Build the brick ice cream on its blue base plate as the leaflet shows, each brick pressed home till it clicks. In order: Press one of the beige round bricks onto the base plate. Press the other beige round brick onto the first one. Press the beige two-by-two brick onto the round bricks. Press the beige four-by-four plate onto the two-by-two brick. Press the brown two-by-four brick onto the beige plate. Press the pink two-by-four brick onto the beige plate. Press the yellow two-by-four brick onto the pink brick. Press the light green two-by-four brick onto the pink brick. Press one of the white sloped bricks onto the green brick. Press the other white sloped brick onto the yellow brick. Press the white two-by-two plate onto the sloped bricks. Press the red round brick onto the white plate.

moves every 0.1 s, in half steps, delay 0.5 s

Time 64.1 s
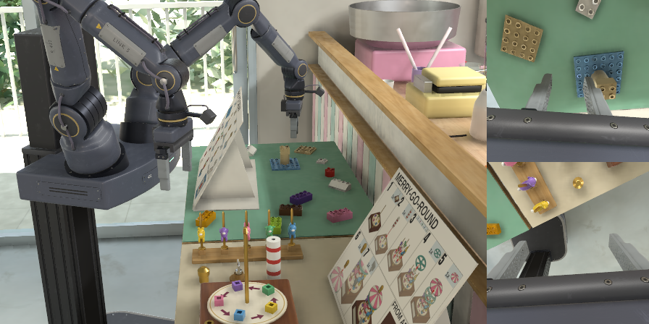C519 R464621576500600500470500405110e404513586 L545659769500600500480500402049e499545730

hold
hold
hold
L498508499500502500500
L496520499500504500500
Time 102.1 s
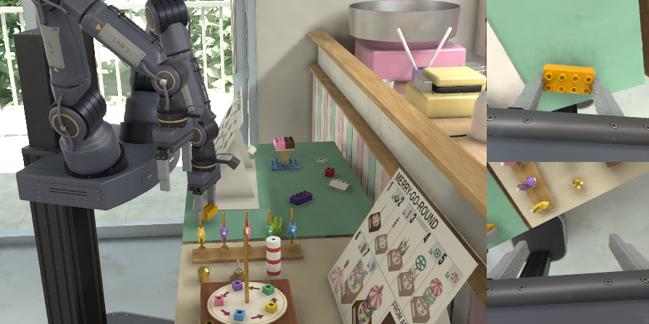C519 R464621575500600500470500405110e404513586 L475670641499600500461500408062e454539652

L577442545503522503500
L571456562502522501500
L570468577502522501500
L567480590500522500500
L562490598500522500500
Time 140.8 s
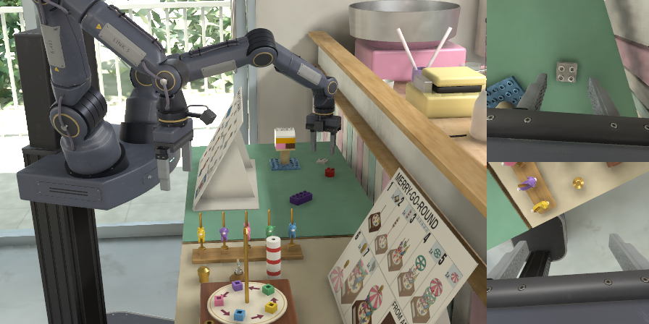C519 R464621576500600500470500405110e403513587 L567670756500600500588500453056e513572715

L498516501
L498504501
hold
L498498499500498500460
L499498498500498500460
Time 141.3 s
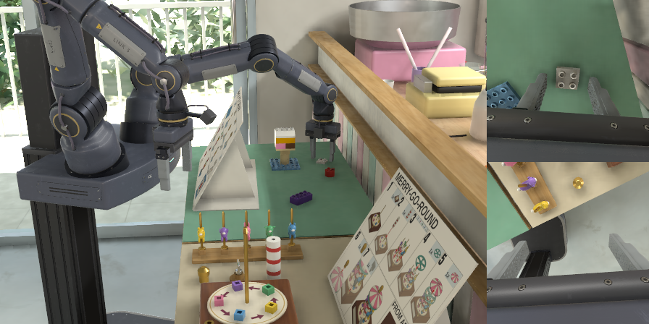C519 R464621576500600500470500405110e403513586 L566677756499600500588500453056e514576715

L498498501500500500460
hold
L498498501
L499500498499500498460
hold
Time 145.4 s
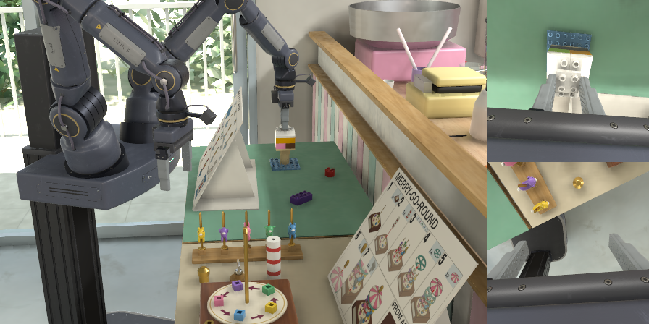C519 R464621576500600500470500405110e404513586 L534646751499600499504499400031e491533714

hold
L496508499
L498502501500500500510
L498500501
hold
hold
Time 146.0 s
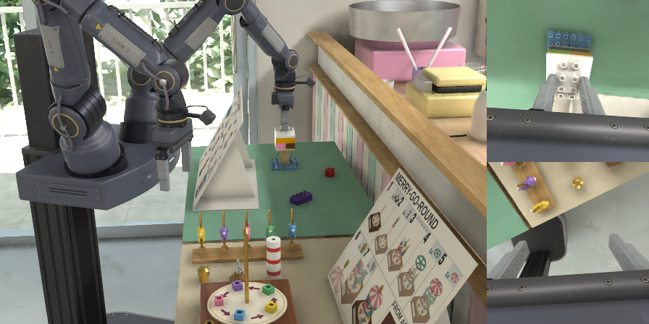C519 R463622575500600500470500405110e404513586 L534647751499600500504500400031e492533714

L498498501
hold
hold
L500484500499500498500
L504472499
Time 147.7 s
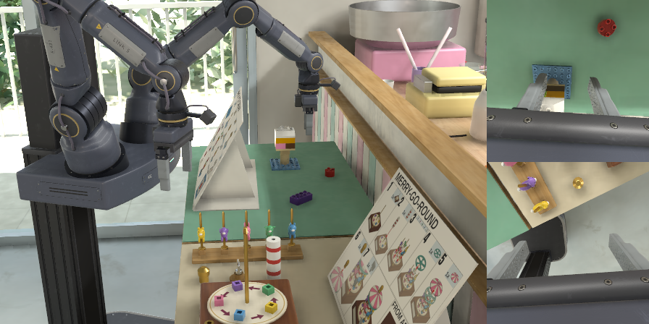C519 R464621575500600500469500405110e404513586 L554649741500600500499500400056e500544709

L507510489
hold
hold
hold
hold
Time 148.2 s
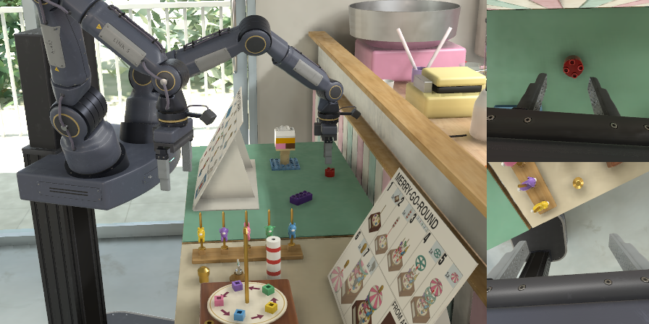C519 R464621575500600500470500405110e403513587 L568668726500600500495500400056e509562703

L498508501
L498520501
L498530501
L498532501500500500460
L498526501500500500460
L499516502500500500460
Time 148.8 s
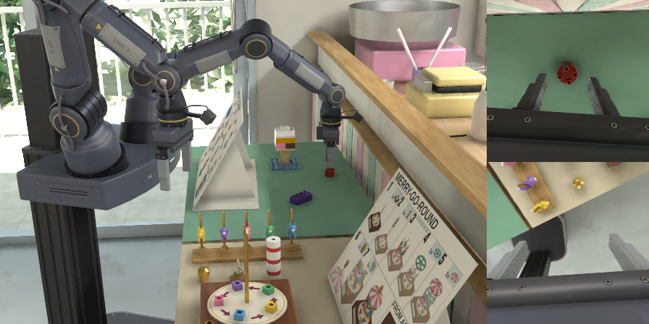C519 R464621576500600500470500405110e403513587 L569669725500600500494500400056e510564702

L498506501
L498502501500500500460
hold
hold
hold
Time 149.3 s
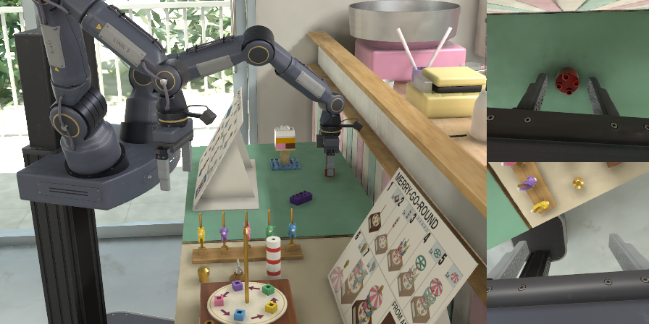C519 R464621576500600500470500405110e403513587 L569677725500600500494500400047e511568703

hold
L498490501
L495474504500498500500
L481444514500492500500e485456492
L462420526500482500500
L445404538501474502500
L431398548499468504500
L426396552499466504500
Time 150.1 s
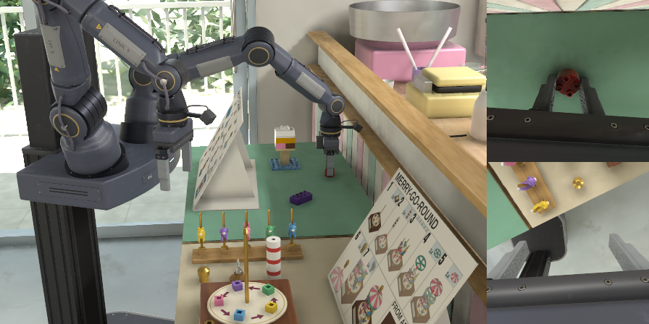C519 R464621576500600500470500405110e403513586 L569677725500600500494500400030e512569703

L426398552499466504500e448422508
L426410552499466504500
L428430551499464504500
L432464550499466504500
L435492547499468502500
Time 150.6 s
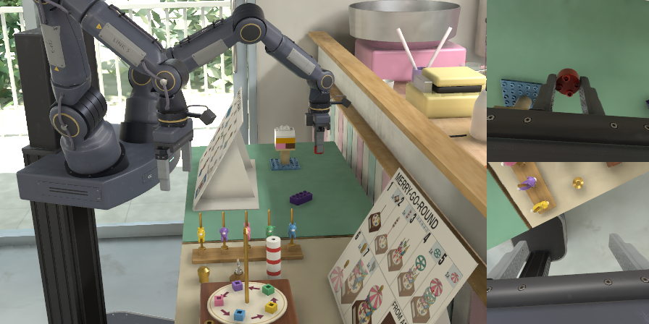C519 R464621575500600500470500405110e404513586 L558657732499600500512500401030e504550703

L454508533501478502500
L472512519501488502500
L488508508
L495502504500498500500
hold
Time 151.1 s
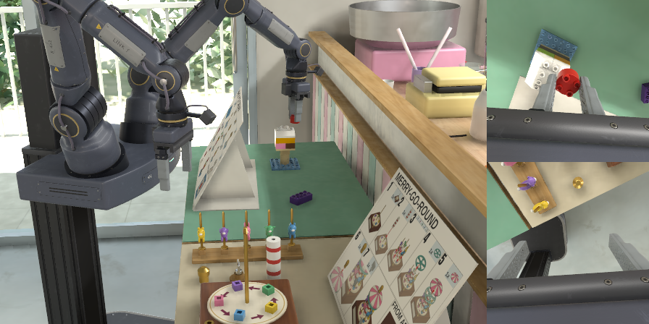C519 R464621576500600500470500405110e404513586 L540637745497600498542500409030e492533707

hold
L498504501499500498500
L498508501
L498510501499502498500
L498512499
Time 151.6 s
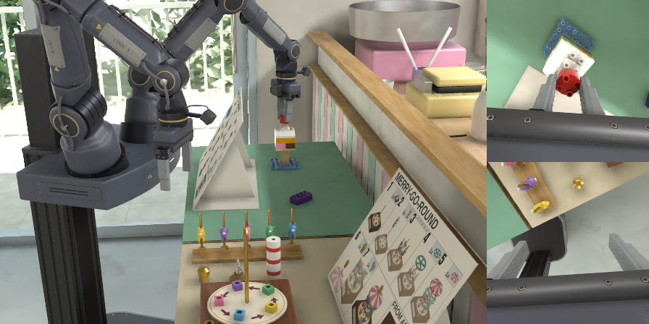C519 R464621576500600500470500405110e404513586 L533639750495600497552500414030e491532710

L498512499
L498510501
L498512501
L496514501
L496518499
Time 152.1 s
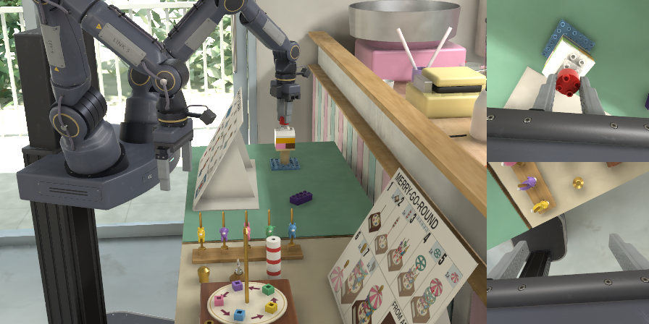C519 R464621576500600500470500405110e404513586 L533640750497600497552499414030e491532710

L496520499
hold
hold
L496506499e504508493
L498496501e500502492
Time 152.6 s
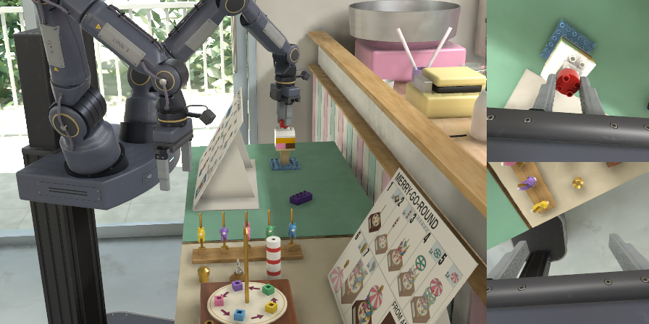C519 R463621575500600500470500405110e404513586 L533643750497600498551499414030e492533710

L498492501e499498496
L499494502e500498500
L498500501e502500501
L498506501
L498510501
L498510501
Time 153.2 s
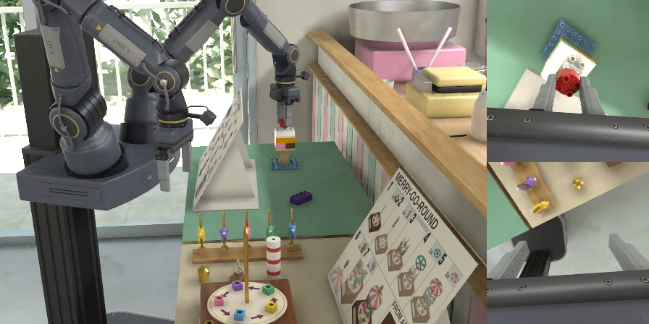C519 R464622575500600500469500405110e404514586 L533642750497600497551499414030e492534709

hold
L496510499501498502500
hold
hold
L496514499
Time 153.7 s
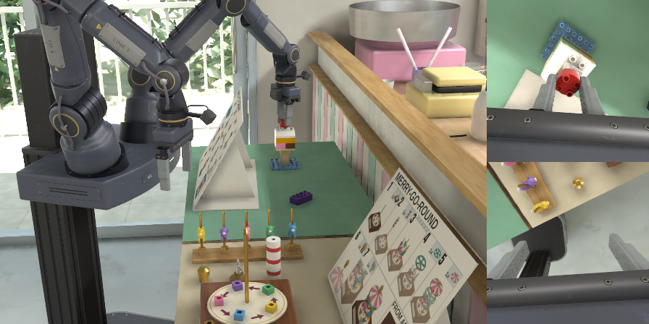C519 R464621575500600500470500405110e404513586 L533643751497600497551499414030e492534710

L496518499
L496520499
L496522499
hold
hold
L496508499
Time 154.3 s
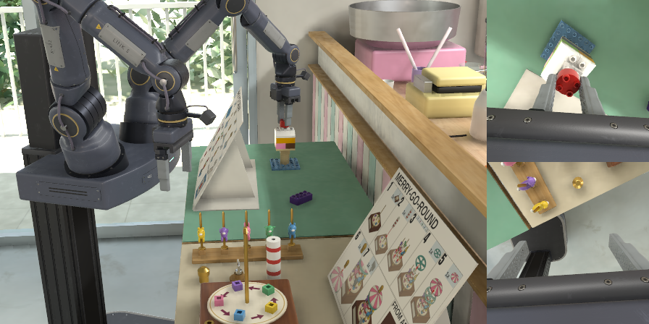C519 R463622575500600500470500405110e404513586 L533643751497600498552499414030e492534710

L496496501500500500500
L498492501
hold
L498500501
L498508501
L498510501
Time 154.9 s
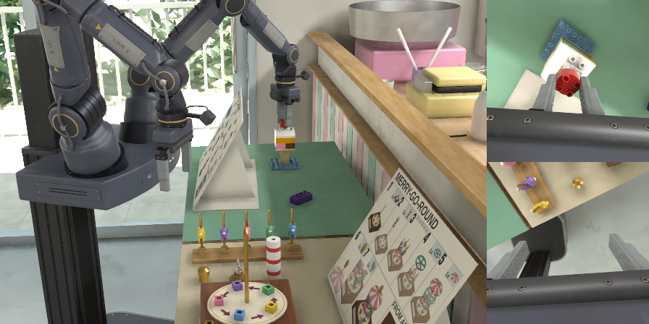C519 R464622575500600500469500405110e404513586 L533643750497600498552499414030e492534710

L498508499
L498508499
hold
hold
L496510499
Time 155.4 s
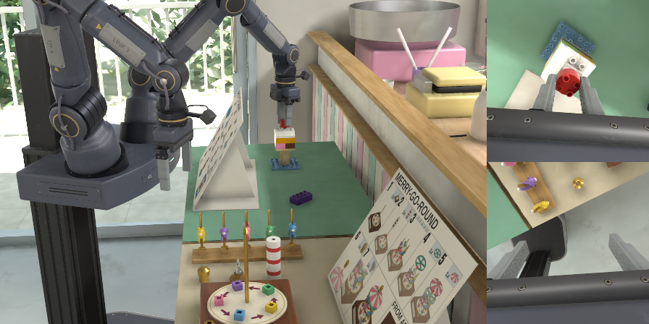C519 R464621576500600500470500405110e403513586 L533643751498600498552499414030e492534710

L496514499
L496514499499500502500
L496514499
L496516499
hold
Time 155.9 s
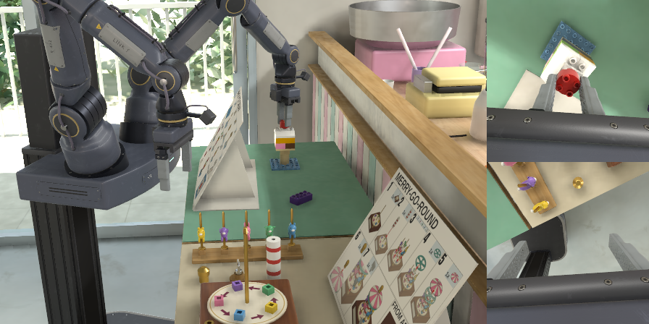C519 R464621575500600500470500405110e404513586 L533643751498600498552500414030e492534710

hold
L496518499
L496520499
L496522499
L496524499
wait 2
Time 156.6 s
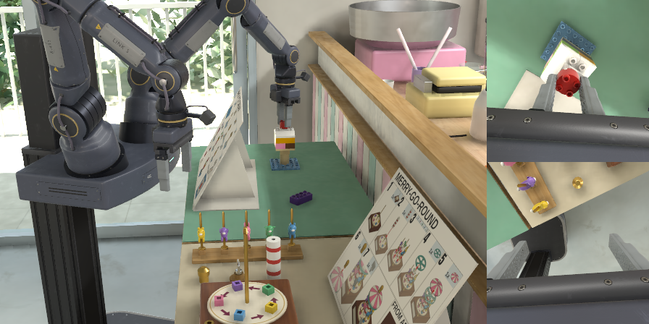C519 R463622575500600500470500405110e404513586 L533644751498600498552500414030e493534710

L496512499
L498502499500500500511
L498500499
hold
hold
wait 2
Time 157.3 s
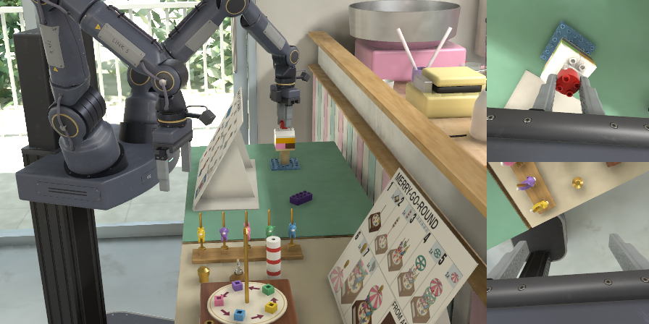C519 R463622575500600500469500405110e404513586 L533644751498600498552500414030e493534710

hold
hold
L499486502501500498500
L497468509503500495500
L484442536503500495500
L470426566501500498540e466468525
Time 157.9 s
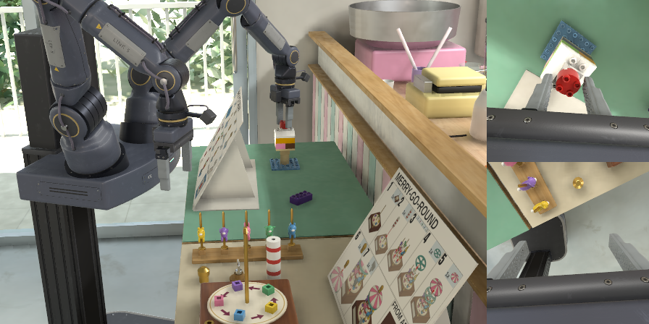C519 R464621576500600500470500405110e403513586 L533644750498600498552500414041e492534710

L456438595500500500540
L453464605500500500540
L463484583500500500540
L477494549500500500540
L491498517500500500533
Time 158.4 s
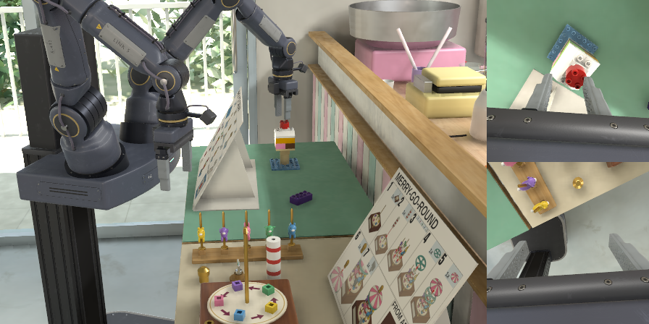C519 R464621575500600500470500405110e404513586 L531635755500600500552500414041e488530711

hold
hold
hold
hold
hold
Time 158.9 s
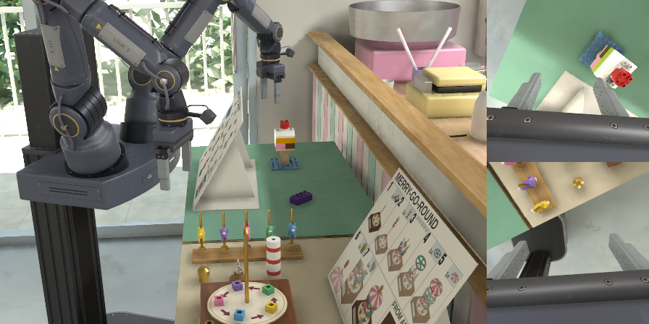C519 R464621576500600500469500405110e404513586 L523628775500600500552499414078e484526722

hold
hold
hold
hold
hold
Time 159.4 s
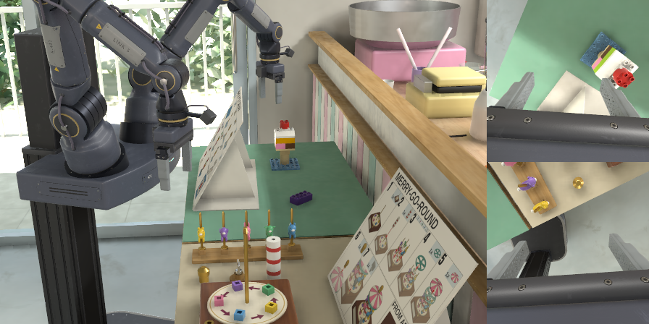C519 R464621576500600500470500405110e404513586 L523628775500600500552499414090e484527722

hold
hold
hold
hold
hold
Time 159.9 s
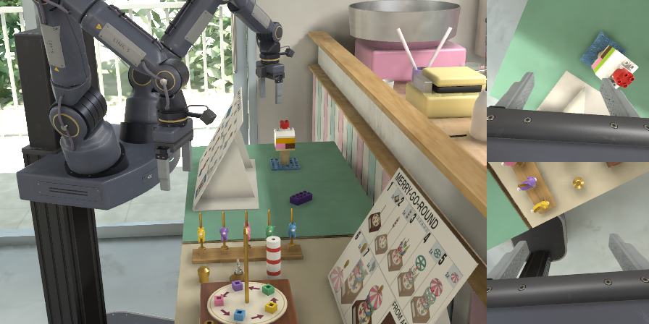C519 R464621576500600500470500405110e404513586 L523628775500600500552500414090e484527722

done
